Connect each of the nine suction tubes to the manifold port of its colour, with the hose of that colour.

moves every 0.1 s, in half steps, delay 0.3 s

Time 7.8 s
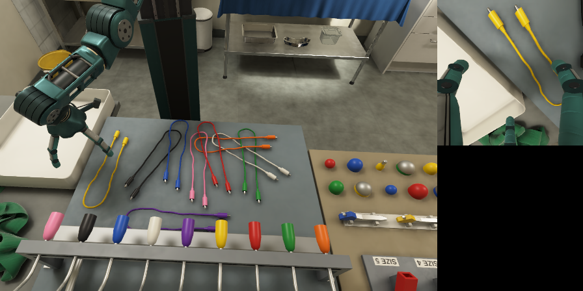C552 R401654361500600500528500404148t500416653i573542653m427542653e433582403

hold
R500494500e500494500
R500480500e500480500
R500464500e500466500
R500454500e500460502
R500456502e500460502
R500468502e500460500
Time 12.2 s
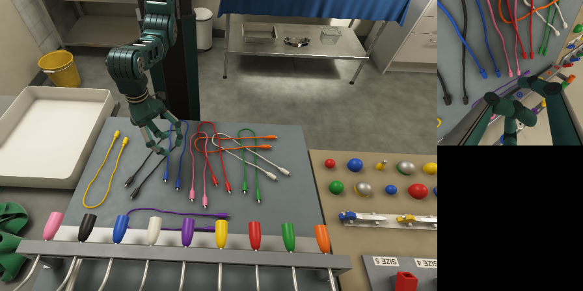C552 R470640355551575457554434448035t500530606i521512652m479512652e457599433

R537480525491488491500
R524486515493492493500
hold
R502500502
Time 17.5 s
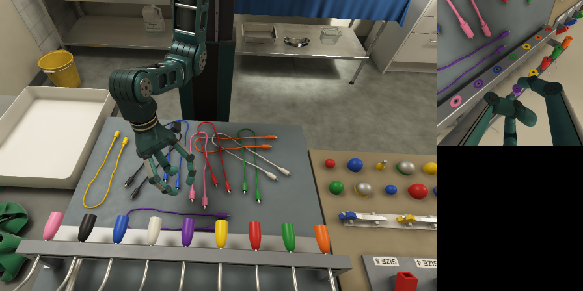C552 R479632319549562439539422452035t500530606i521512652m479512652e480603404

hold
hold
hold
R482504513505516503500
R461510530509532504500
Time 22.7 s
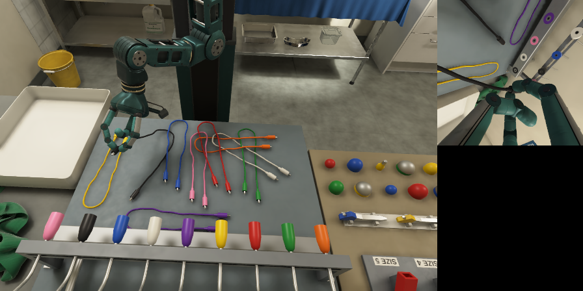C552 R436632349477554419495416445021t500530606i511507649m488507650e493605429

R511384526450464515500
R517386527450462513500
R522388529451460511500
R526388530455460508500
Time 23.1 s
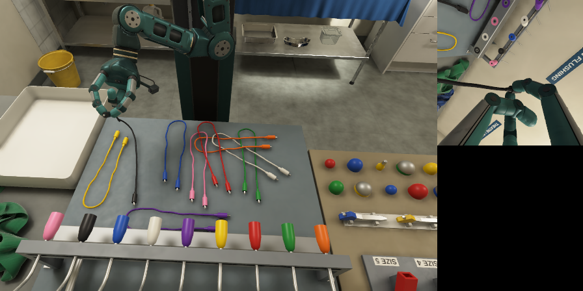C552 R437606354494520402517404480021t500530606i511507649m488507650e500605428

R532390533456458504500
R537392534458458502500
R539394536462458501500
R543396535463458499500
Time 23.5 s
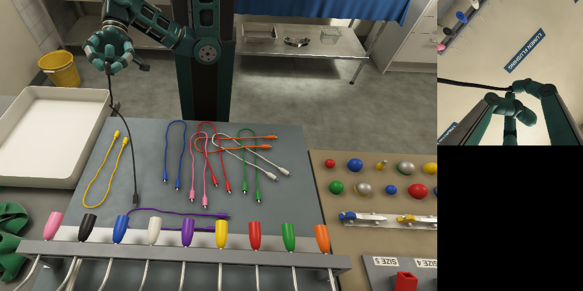C552 R443580361523486404525405520021t500530607i511507649m488507650e493605424

R545396536465458496500
R548396538469460496500
R548400540473462495500
R550400542475462495500
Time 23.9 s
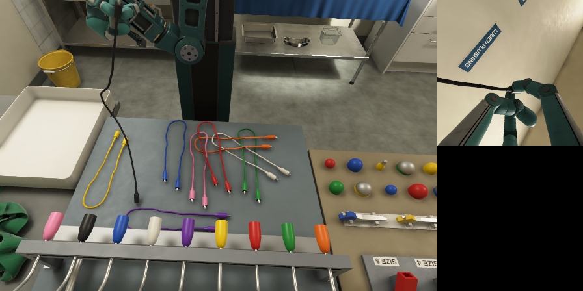C552 R454556369550461423514416552021t500530606i511507649m488507649e480605423

R550398542476464492500
R542406541480468491500
R502450524
R462500503499500496500
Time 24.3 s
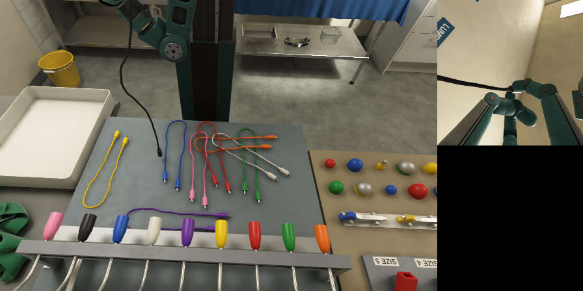C552 R465534379567447449495427569021t500530606i511507649m488507649e468603422

R434542484508516499500
R423570469514528501500
R422582462517532503500
R423584459519530503500
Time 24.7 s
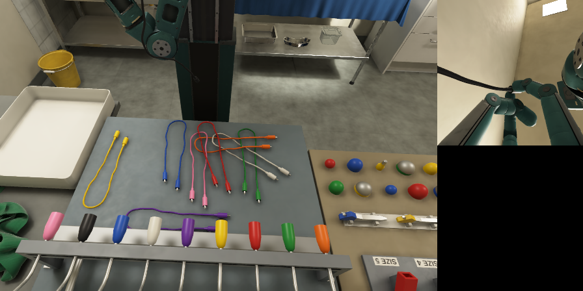C552 R463527383569442457487431571021t500530607i511507649m488507649e460601422

R423584459523530502500
R426584461525532502500
R426586461527532501500
R428588462531530500500
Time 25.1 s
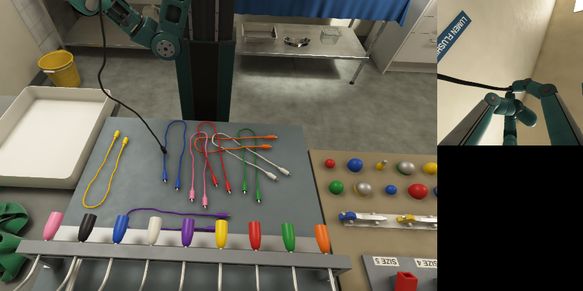C552 R446545374558450436504423563021t500530606i511507649m488507649e463602423

R434588461533528502500
R437590459535528502500
R441592456538530499500
R445596455540528499500
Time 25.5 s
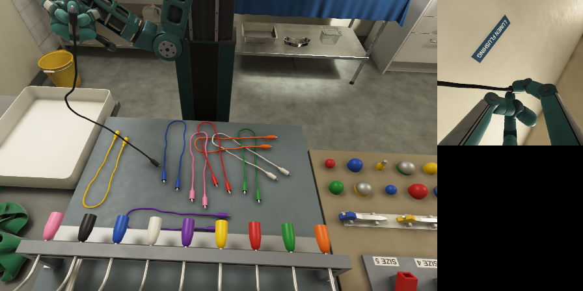C552 R429565365542466416516411544021t500530607i511507649m488507649e464602423

R455596453542526498500
R462598450546526496500
R472600446548526495500
R482602444548522495500
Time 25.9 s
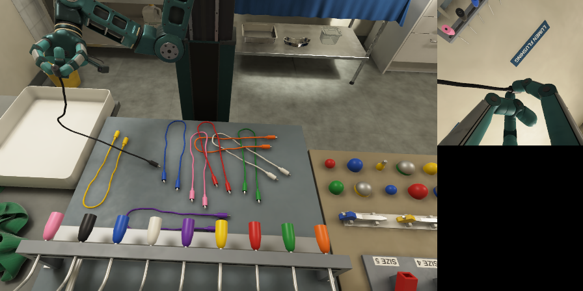C552 R416587355524492403522403513021t500530606i511507649m488507649e465603421

R491604443548520495500
R497604440550520495500
R503602438550518493500
R507602438548516493500
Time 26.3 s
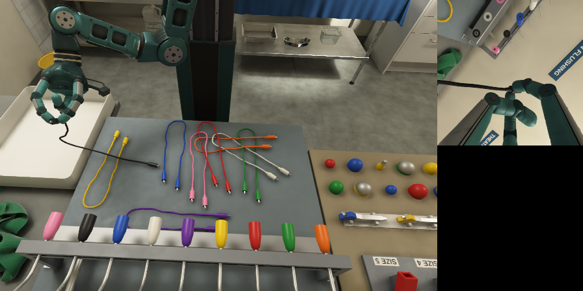C552 R410610343508526404517405476021t500530606i511507649m488507649e466603416

R511602437546514494500
R515598436545512492500
R515588438541510492500
R513580441535510493500
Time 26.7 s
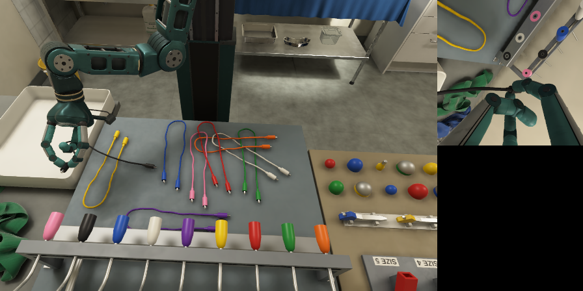C552 R411634330499558419507419442021t500530607i511507649m488507650e465601407

R513564449528508495500
R509540462517504495500
R504518479509502496500
R501506494504500499500
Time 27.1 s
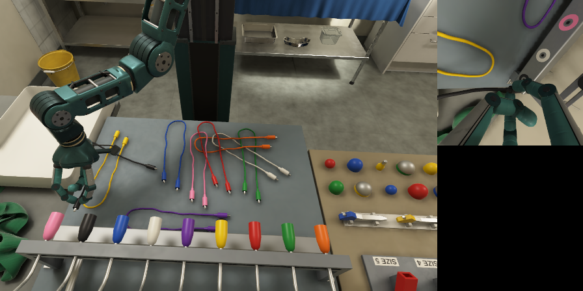C552 R414654317497579439498438421021t500530606i511507649m488507650e459594391

hold
hold
hold
R501500494
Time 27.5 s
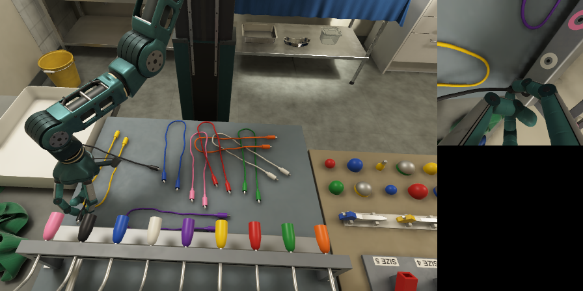C552 R414658313498583444497444417021t500530607i511507649m488507649e455588382

R500500488
R499498484
R499498486
R499498486
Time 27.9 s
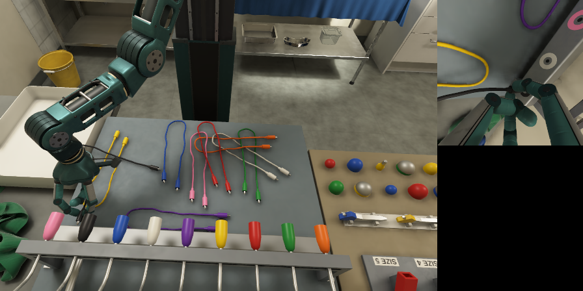C552 R415658312498583444497444418021t500530606i511507649m488507649e455588382

R499498484
R501498484500500500500
R501498484
R499500484
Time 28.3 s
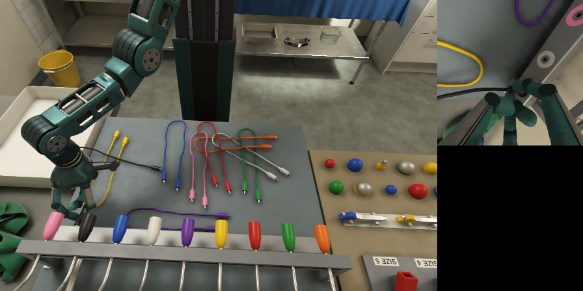C552 R414658310498583444496444417021t500530606i511506649m488507649e454585379

R495500485
R496498491
R499498494
R501498496
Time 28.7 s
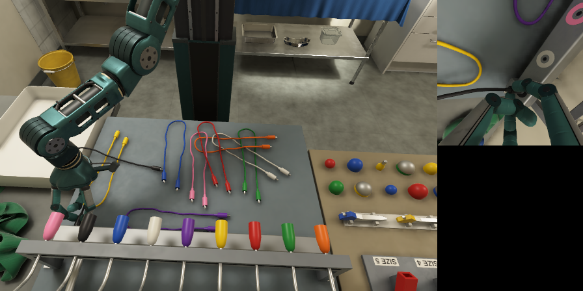C552 R414658309498583445496445417021t500530607i511506649m488507649e453584377

hold
hold
Ri496498495m504498495
Ri511506498m489506498
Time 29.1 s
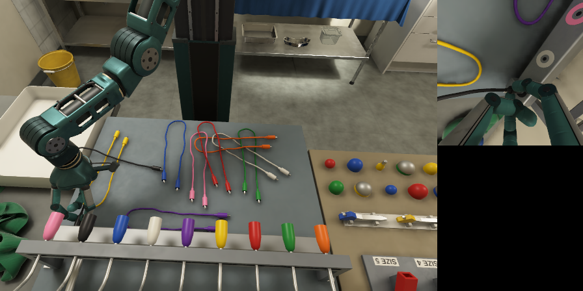C552 R414658309498583444496444417021t500530606i511506649m488507649e454584378

Rm489506498
R499500496i511506497m489506497
Ri508504502m493504502
Rt500500499i502501504m499500504
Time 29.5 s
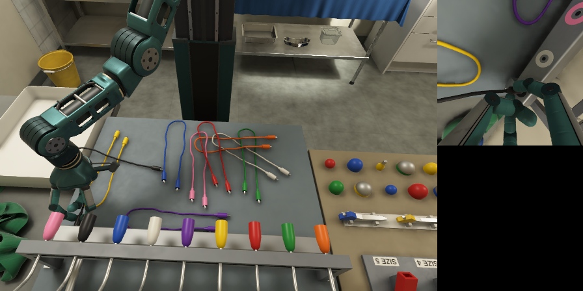C552 R415657309498583444497444417027t500530607i515509647m484509647e454584378

Ri497498504m504498504
Rt500499500i497498504m504498504
Rt500500501
hold
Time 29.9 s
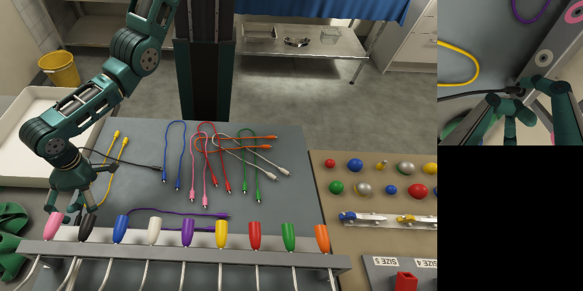C552 R414657308498583444497444417040t500530606i524514649m476514649e453584377

hold
hold
R495502517500494500500
R491506530500488500500i499500500
R494504521500490500500
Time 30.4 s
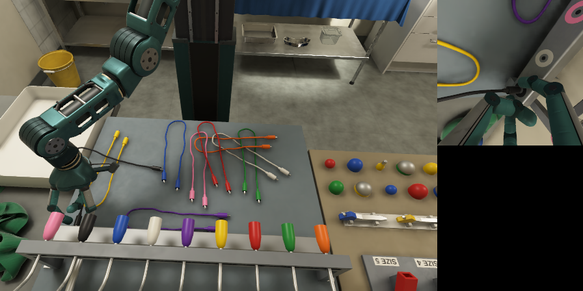C552 R414657309498583444497444417036t500530607i521512652m479512652e453584378

hold
hold
hold
Ri491495500m509495500
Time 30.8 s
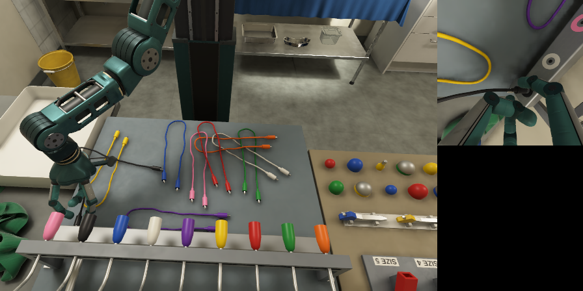C552 R413658313502583444502444417035t500530607i521512652m479512652e453586380

Ri479488490m520488491
R500500502i479488488m522488488
Ri480489486m520488486
Ri480488484m520488484
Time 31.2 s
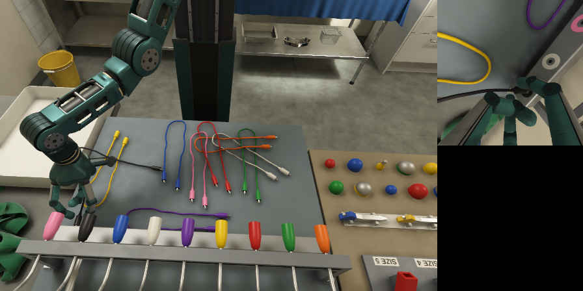C552 R413658313501583444502444417029t500530607i517510652m483510652e453586380

Ri480488484m520488484
hold
hold
hold
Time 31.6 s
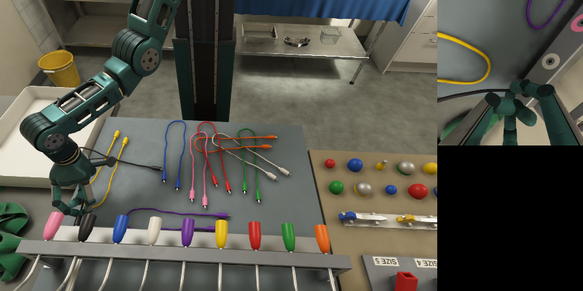C552 R413658312501583444502444417016t500530607i508505648m491505648e453586380

R501498496
R502498487500502500500
R502496479500506500500
R505494471498508500500
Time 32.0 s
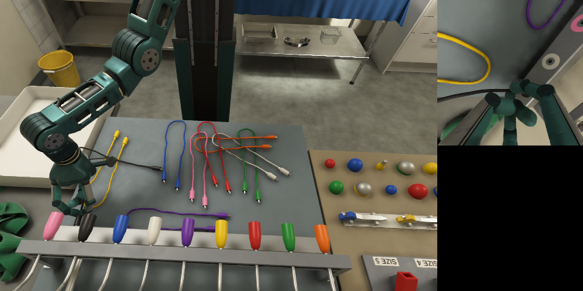C552 R413658312501583444502444417016t500530607i508505648m491505648e453586380

R504492465498508500500
R503490459
R500490455
R500490455494500503500t500500499
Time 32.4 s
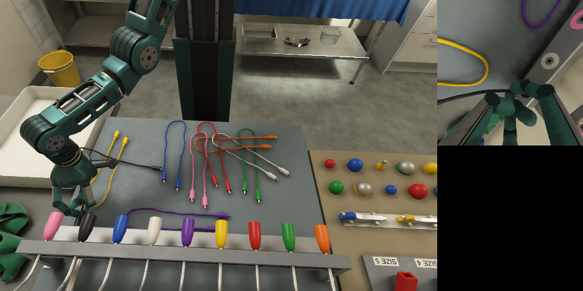C552 R414658312499584445497445416016t500530607i508504647m491505648e453584378

R499490462
R499490464
R499492486
R499496508
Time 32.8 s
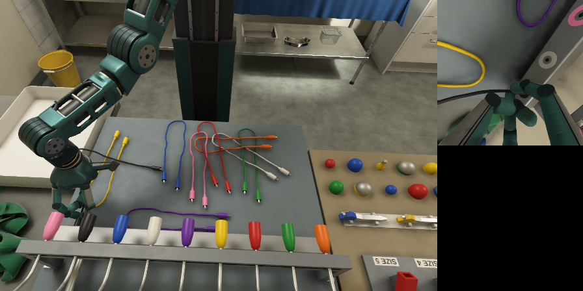C552 R414658310498584446495446416016t500530606i508505647m491505647e452582376

R499498504
R501498496t500500501
R501496494
hold
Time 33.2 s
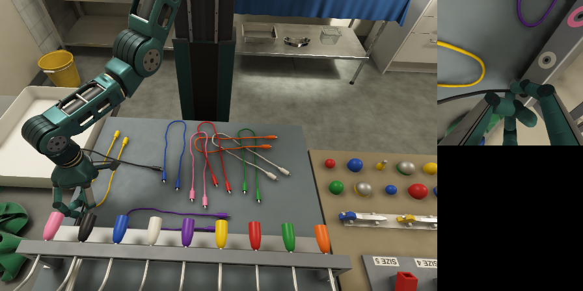C552 R414658311498583445496445417016t500530606i508505647m491505648e454586379

R499498494
Rt500500499
Ri497498497m504498496
R501498496i511506498m489506498
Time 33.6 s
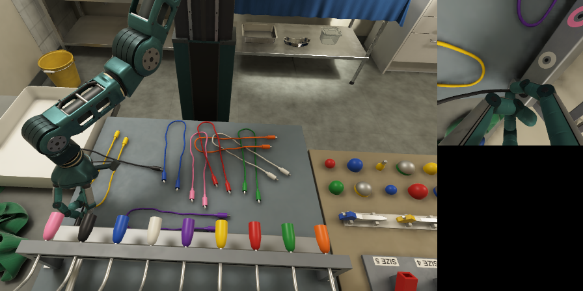C552 R414658311498583445496444417016t500530607i508505647m491505648e454585379

Rt500500501
Ri511506498m489506498
Ri513508502m487508500
Ri506503505m494503504
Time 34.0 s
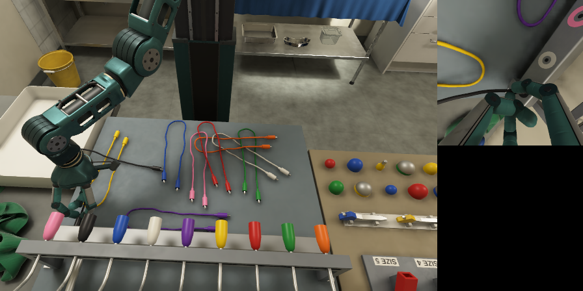C552 R414658310498583444496444417021t500530606i512507645m488507645e454585379

Ri500500505m501500505
Ri496498504m505497504
Ri497498503m504498504
hold
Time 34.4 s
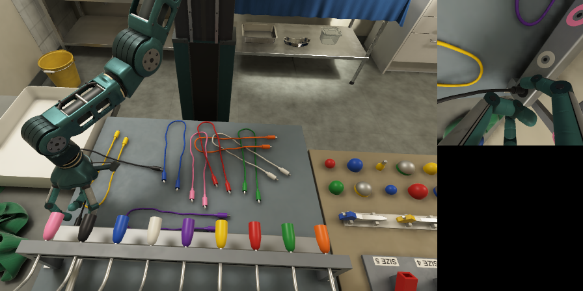C552 R415658310498583444497444417041t500530607i524514648m475514647e454585379

hold
hold
R500500500
R501496504500498500500
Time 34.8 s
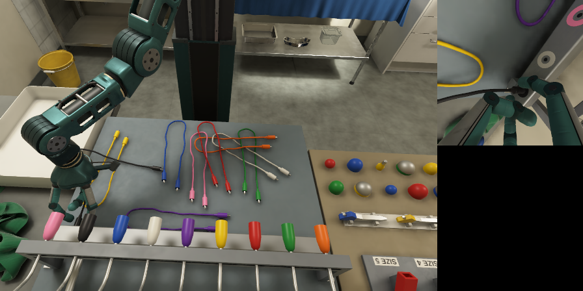C552 R414658310498583444497444417035t500530607i521512652m479512652e454585379

R506480521498490500500
R514464544496480501500
R532464561494462499500
R545472567491444498500
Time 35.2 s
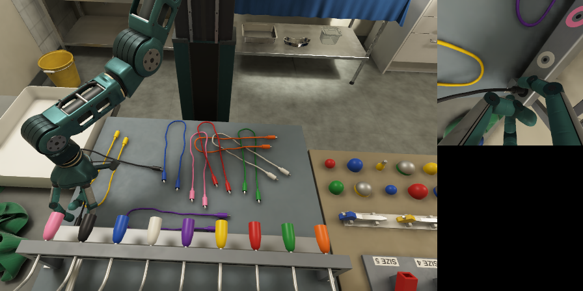C552 R415657311499583444498444417035t500530607i521512652m480512652e454585379

R551484566491436498500
R552492562493436497500
R551496558493436495500
R551496556493436493500
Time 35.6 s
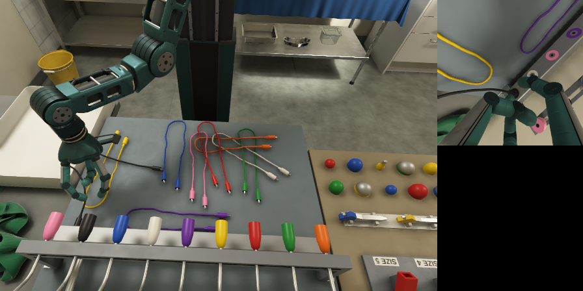C552 R423650324518580443524440424035t500530607i521512652m480512652e460594391

R553498555493434493500
R555500557495434493500
R555506557497436492500
R552512551497438492500
